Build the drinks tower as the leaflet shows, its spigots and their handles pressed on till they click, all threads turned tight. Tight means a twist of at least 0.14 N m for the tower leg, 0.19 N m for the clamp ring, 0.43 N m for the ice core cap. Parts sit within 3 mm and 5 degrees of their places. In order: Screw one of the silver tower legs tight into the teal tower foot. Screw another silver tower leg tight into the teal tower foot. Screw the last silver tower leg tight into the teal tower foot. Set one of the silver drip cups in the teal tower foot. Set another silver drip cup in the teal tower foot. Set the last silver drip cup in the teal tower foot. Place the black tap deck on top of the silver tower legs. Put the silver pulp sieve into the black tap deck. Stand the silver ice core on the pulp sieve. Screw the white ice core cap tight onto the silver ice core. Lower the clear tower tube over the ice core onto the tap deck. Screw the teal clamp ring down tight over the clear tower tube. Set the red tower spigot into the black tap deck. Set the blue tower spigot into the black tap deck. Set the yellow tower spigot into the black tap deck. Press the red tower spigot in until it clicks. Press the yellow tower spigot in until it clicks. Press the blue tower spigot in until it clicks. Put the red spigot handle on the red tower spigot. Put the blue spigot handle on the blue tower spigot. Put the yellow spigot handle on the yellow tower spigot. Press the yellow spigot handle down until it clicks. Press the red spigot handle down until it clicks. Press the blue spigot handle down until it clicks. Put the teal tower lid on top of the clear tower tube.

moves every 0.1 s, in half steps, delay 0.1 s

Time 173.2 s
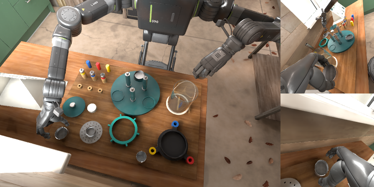C563 R410673289516596476417500445075t515502624i524592626m506592625r490540566l479539560e427612393 L574640349500600499586500551051t515488624i524421625m506422625r490457556l478459551e665618392

L402448470500494500500
L394460466498492500500
L390478464498492500500
L390492464498494500500
L390504464500494500500e403486437
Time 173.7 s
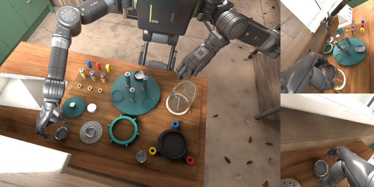C563 R410673289516596475417500445075t515502624i524592626m506592625r490540566l479539560e427611393 L550630340500600500583500556051t515488624i524421625m506422625r490457556l478459551e644614366

L390512464498494502500
L394526464498492502500
L400544467498492502500
L421568473
L440592480500494502500
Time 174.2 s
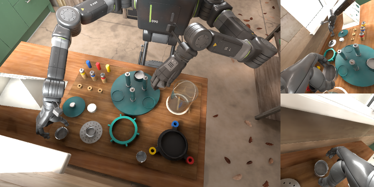C563 R409673289516596475417500445075t515502624i524592626m506592625r490540566l479539560e427611393 L525636331501600499580500560051t515488624i524421625m506422625r490457556l478459551e620613353

L462608486498492502500
L475614492498492502500e484556497
L487608496498494502500e494552501
L492600499500496500500
L498582502500496500500
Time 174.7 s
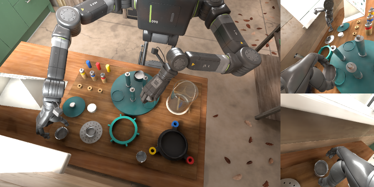C563 R409673289516596475417500445075t515502624i524592626m506592625r490540566l479539560e427611393 L516662327500600499576501564051t515488624i524421625m506422625r490457556l478459551e613624351

L500562502
L504534503
hold
L502498500
hold
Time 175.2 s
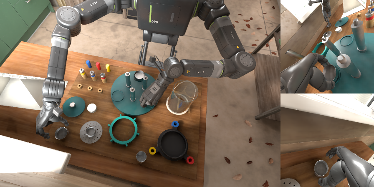C563 R409673289516596475417500445075t515502624i524592626m506592625r490540566l479539560e427611393 L516673327500600499575500566051t515488624i524421625m506422625r490457556l478459551e613632352

hold
Lt502487499
hold
L506498501
hold
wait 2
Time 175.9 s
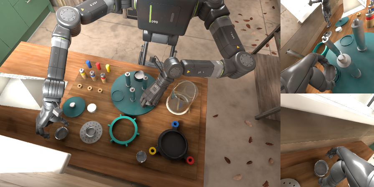C563 R409673289516596475417500445075t515502624i524592626m506592625r490540566l479539560e427611393 L516673327500600499575500566051t516488625i524421625m506422625r490457556l478459551e613632352

hold
L502502500
L502506498500500498500
L502510500
L502510500
L502510502
L502508500t500487498
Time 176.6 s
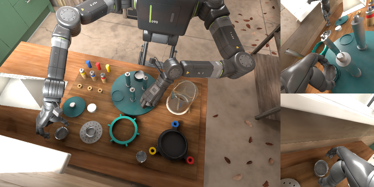C563 R409673289516596475417500445075t515502624i524592626m506592625r490540566l479539560e427611393 L516675327501600499576500566051t516488625i524421625m506422625r490457556l478459551e613633352

L502506502
hold
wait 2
Lt500494500i500503500m500503500
Lt500499500i500500501m500500501
Lt500501500i500499500m500499500
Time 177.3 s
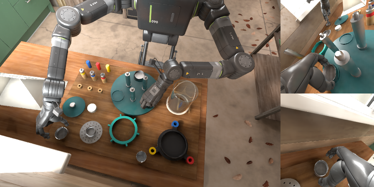C563 R409673289516596475417500445075t515502624i524592626m506592625r490540566l479539560e427612393 L516676327501600499575500566052t515489624i524421625m506422625r490457556l478459551e613633352

Lt500501500i500498500m500498500
Lt500502500i500498499m500498499
Lt500503500i500497500m500497500
Lt500507500i500492500m500489500r500502504l500500502
Li500491500m500486500l500501503
Lr500502507l501502506
Lm500497500r500500504
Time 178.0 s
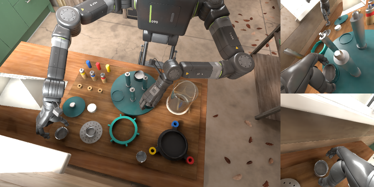C563 R409673289516596475417500445075t515502624i524592626m506592625r490540566l479539560e427611393 L516677327501600499576500566071t515496624i524411625m506409625r490459559l478459553e613633352

Lm500502500r500500504l500500503
Ll500500502
Lr500500502l500500502
L502496500
Lr500501501
L502494500r500501501l500500501
L504484503
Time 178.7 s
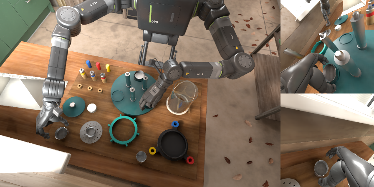C563 R409673289516596475417500445075t515502624i524592626m506592625r490540566l479539560e427611393 L516676327501600499576500566073t515498624i524409625m506409625r490459565l479461559e613633352

L502464502
L502452502
L502452502
L502466502
hold
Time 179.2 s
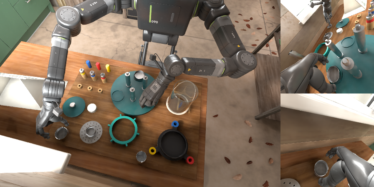C563 R409673289516596475417500445075t515502624i524592626m506592625r490540566l479539560e427611393 L516668327501600499575500566073t515498624i524409625m506409625r490460566l478461560e613630351

hold
hold
L502496500
R504492503 L502494502
Re496504499 Le499500494
Re490510500 L502496502e500510488
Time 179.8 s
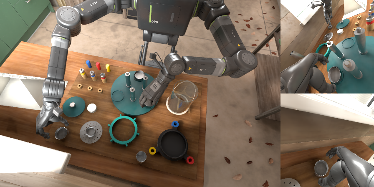C563 R410672289516596475417500445075t515502624i524592626m506592625r490540566l479539560e427611393 L516667327501600499575500566073t515498624i524409625m506409625r490460566l478461560e613629351

Re486518502 Le499520484
R500496500e484518501 L502496500e497524483
Re486518502 Le496522485
R502496502e490516500 L504498503e498518488
R502496502 L502498502e497510493
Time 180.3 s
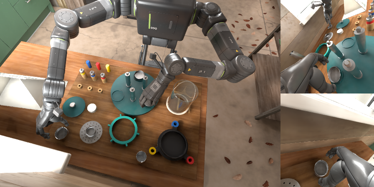C563 R409673289516596476417500445075t515502624i524592626m506592625r490540566l479539560e423615394 L516667327501600499575500566073t515498624i524409625m506409625r490460566l478461560e612633348

R504498503
hold
hold
L502500500
hold
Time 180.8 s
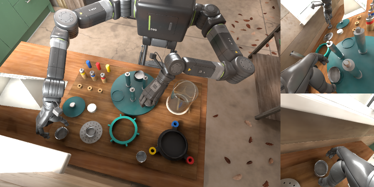C563 R409672289516596475417500445075t515502624i524592626m506592625r490540566l479539560e422615394 L516667327501600499576500566073t515498624i524409625m506409625r490460566l478461560e612634347

R504498501502498502500
R505494497509484508500
R507492493518470513500
R510490487525456520500
R512492488526452525500
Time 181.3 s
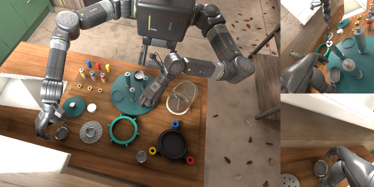C563 R410672288513598485424500434075t515502624i524592626m506592625r490540566l479539560e424616392 L516667327501600499576500566073t515498624i524409625m506409625r490460566l478461560e612634347

R512496490522458524500
R509500495515470519500
R506500499506484511500
R502498502
hold
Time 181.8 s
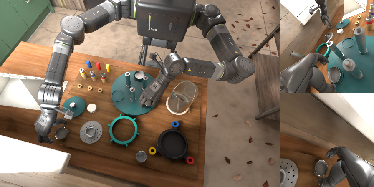C563 R411672287500600500444500417075t515502624i524592626m506592625r490540566l479539560e430617387 L516667327501600499576500566073t515498624i524409625m506409625r490460566l478461560e612634347

R502496502500500500500
hold
hold
hold
R502516502t500506501i500496500m500495501
R501534504
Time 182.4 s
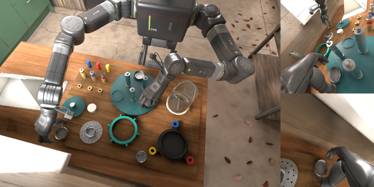C563 R411672287500600500444500417075t515502624i524592626m506592625r490540566l479539560e430617387 L516667327501600499576500566073t515498624i524409625m506409625r490460566l478461560e612634347

R501542504t500505500i500496500m500495500 L502498502
R502532502t500503500i500496500m500495500
R504518503i500496500m500495500
Rt500503500i500496500m500495500
Ri500495500m500495500
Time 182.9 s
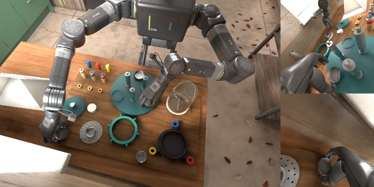C563 R411680287500600500444500417061t515508625i524586626m506584625r490540566l479539560e430621386 L516667327501600499575500566073t515498624i524409625m506409625r490460566l478461560e612634347

Rt500503500i500495500m500495500
Rt500504500i500495500m500495500
Rt500499500i500495500m500500499
Ri500495500m500501500
R503480505500498500500t500502500i500499500m500498500
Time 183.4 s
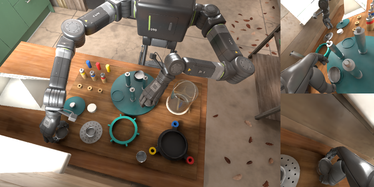C563 R411680287500600500444500417055t515509625i524578626m506579625r490540566l479539560e430621386 L516667327501600499576500566073t515498624i524409625m506409625r490460566l478461560e612634347

R507450507500492500500t501509499i499499499m500495499r500500498l500500499e497472506
R523428518500486500500t501514499i499497499m500493499r500500497l501500497
R547426536500482500500i499495499
R574446555500478500500t500512499i500493500m500493499r500500497l501501497
R588470567500476500500r500500497
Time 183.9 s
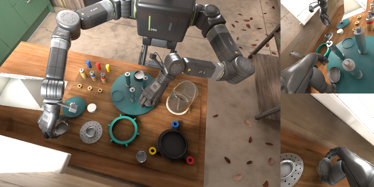C563 R417668291500600500452500412052t515511624i524578625m506578625r490540563l479539557e426614391 L516667327501600499576500566073t515498624i524409625m506409625r490460566l478461560e612634347

R597490575502474500500t500512499r500500497l500500498
R599496575502474500500i499494499r500500497l500500498e470478548
R601498575502474500500
R601498573500474500500r500501497l500501498
R601498575502474498500
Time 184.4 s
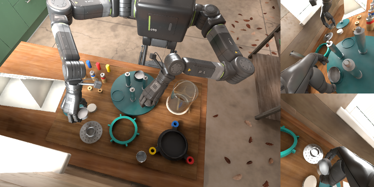C563 R439666309499600500472500404052t515511624i524578625m506578626r490540559l479540554e416607404 L516667327501600499576499566073t515498624i524409625m506409625r490460566l478461560e612634347

R601496573502474498500
R599498575502474500500r499501498l500501498e493490519
R601498573500474500500e496490513
R597502573500476500500e499490508
R592512568502476498500e502496498
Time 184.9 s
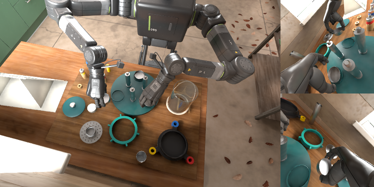C563 R463666327499600500493500400052t515511624i524578625m506578626r490542556l478541551e413605411 L516667327501600499576500566073t515498624i524409625m506409625r490460566l478461560e612634347

R574526555502480498500
R545536534502484498500
R520534515
R507518505500496500500
R502504502
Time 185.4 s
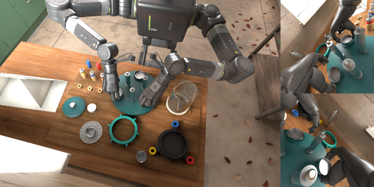C563 R475673337499600501506501400052t515511624i524578625m506578626r490542556l478542551e413607410 L516667327501600499576500566073t515498624i524409625m506409625r490460566l478461560e612634347

hold
hold
hold
R502502498499500504500
R504504499498500510500
R504506499
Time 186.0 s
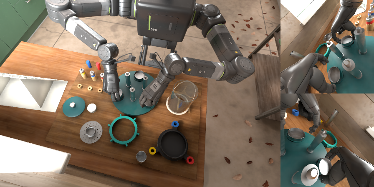C563 R475673337499600501506501400052t515511624i524578625m506578626r490542556l478542551e413607410 L516667327501600499576500566073t515498624i524409625m506409625r490460566l478461560e612634347

R504506501
R502508502
R502508502
R502508502
R502508502
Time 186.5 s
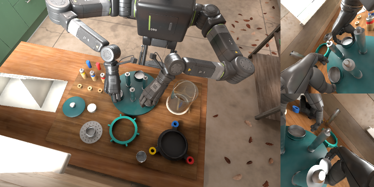C563 R475676336495600500506500400052t515511624i524578625m506578626r490542556l478542551e414608408 L516667327501600499576500566073t515498624i524409625m506409625r490460566l478461560e612634347

hold
hold
R500498502
hold
hold
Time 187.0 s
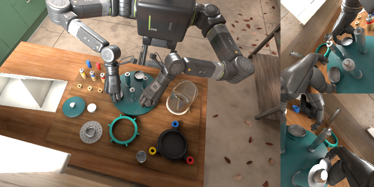C563 R475676336495600500506500400052t515511624i524577625m506578625r490542556l478542551e414608407 L516667327501600499575500566073t515498624i524409625m506409625r490460566l478461560e612634347

R502498502
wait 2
Lt500501500i500498500
Lt500510500i500487497m500493499r500500504l501501501
Lt498524495i499474491m499479495r498491529l501501514
Lt498531487i497468485m498468488r496456548l497480540
Lt499526484i497474485m498470485r495421536l492437538
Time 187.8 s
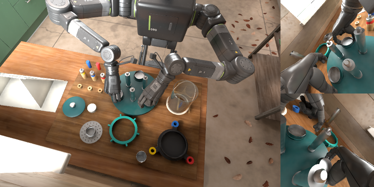C563 R475676336495600500506500400052t515511624i524577625m506578625r490542556l478542551e414608407 L516667327501600499576500566095t515509624i524396622m506401624r490460575l479462564e612634347

Lt499516487m499481488r498427511l489417508
Lt501508492r502453490l493437484
Li500499499r502480490l498472481
Lt502501499l501492491
Rt500506500i500498500m500497499r500501500 L502478500t501499501i500501501r500499501l502500499
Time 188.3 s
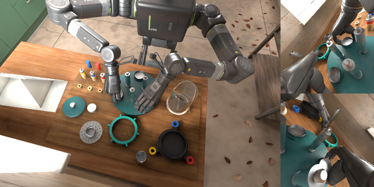C563 R475676336495600500506500400052t515511624i524577625m506578625r490542556l478542551e414608407 L516667327501600499576500566096t514537606i521370607m504370608r487371605l469377586e612634347

Rt500499500i500499500m500499500r500500499 L502446498t500496503i500503502m500501501
Ri500501500m500501500r500499500 L505410493t500499500i500501500m499500500r500502502
Rt500499500i500502500m500502500r500499500 L510388486t500497502i500502501m500501501
Rt500499500i500503500m500503500 L518386466t500499501m500502502
R502496502t500497500i500503500m500503500r500501500 L527394444t500500501i500499500m500501500
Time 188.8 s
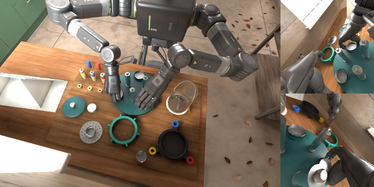C563 R475676336495600500506500400056t515509624i524579625m506580625r490541556l478542551e414608407 L518650325501600499575500566096t515534608i521373608m504371609r487372607l471380589e611627346

R502478502t500493500i500510500m500510500r500500503l500499503 L539422421502500500500t500497502i500501501m500501500e509462506
R502450502i500510500m500510500r500499504 L548454403t500499500i500499499
R490424511t500497500m500507500r500499507l501498506 L554484393t500497502i500501501m500501501
R474410524l500499504 L557508390t500501500i500499500m500499500
R456406535500498498500r500500502l500500503 L557518390t500498502i500501501m500499500
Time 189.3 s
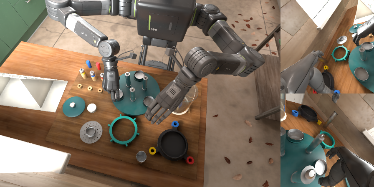C563 R474666337495600500506500400073t515503625i524590625m506590626r490540562l478540556e414605410 L528637303501600500576499565096t515531610i521373609m504372610r487372607l471380589e612620347

R444408544r500500502l500500502 L555524389t500502498m500500501
R435414548501498496500r500500502e469500588 L549538399
R435418550e474504585 L540566417500500502500m500501501
R435418548500498498500r500500502l501500501e479508578 L530592440
R437416548500498498500 L520606463
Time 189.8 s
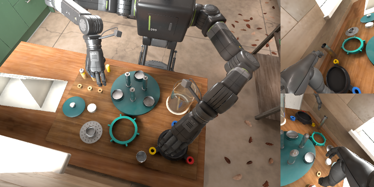C563 R459646348497600500508500400073t515503624i524591625m506590626r490540565l478539558e406603429 L540648280500600501576499565096t515533609i521373609m504372611r487372607l471380589e610625346

R437418548 L513600482
R437418550500500498500 L505580495
R437418548500500498500 L502550498e506520503
R440422545500498498500
R449434538 L502504502
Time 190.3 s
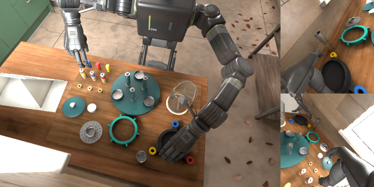C563 R444626359500600499509499400073t515503624i524591625m506590626r490540566l479539559e403608444 L542667276500600500576499565096t515533609i521373609m504372611r487372607l471380589e611635347

R461448530
R478468521502500500500
R490484509
hold
R504498501500500500500
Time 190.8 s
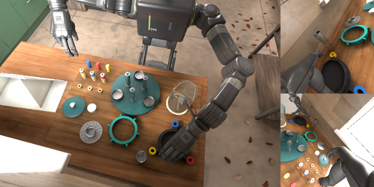C563 R436617364500600500509500400073t515503624i524591625m506590626r490540566l479539559e402609448 L542668276500600500575500566096t515533609i521373609m504372611r487372607l471379589e612635347

R504498503
L502500500t500500501i500502502m500503502r500503502l501504504
L502514500t500498503i500504504m500505504r500505504l501506506
L500532500t500497504i501504504m500505504l501506505
L500540502t500496504i501505504m500505504r500504504l500505504
L502534502t500496502i500506504m500505503r500504504l500505504
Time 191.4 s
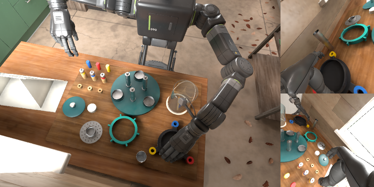C563 R436618364500600500509500400073t515503624i524591625m506590626r490540566l479539559e402609448 L542671275500600500575500566096t515531611i521377613m504377614r487377611l472386595e612636347

L502520502t500497502i500506504m500505504r500505504l499507505
Lt500497501i500505503m500504503r500506504l499508505
Lt500499501i500505503m500504503r500506504l500506504
Lt500498501i500504503m500505503r500506503l500504502
Lt500496503i500503503m500505503r500506503l500504502
